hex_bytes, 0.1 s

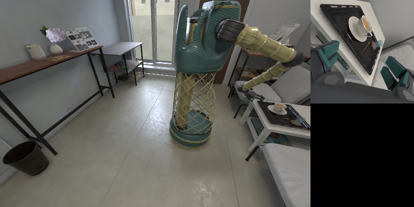R 1129 809 1111, 82 50 -28, 9 -59 -80, 112. Base. Camera 1409, -2 60 80, 100 3 0

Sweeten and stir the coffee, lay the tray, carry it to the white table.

82782D7B78257F38B1000800800800
